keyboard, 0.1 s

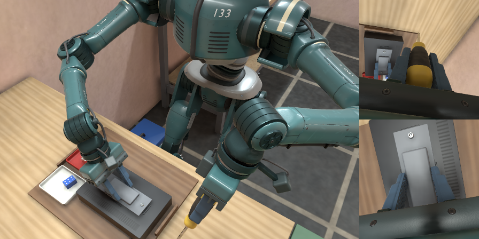R -153 694 410, 36 90 -24, -56 1 -83, 39. L 41 503 255, -37 91 -18, -42 -34 -84, 29. Base. Camera 773, 0 72 69, 100 0 0

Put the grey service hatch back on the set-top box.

R> f2 x9 L> x28
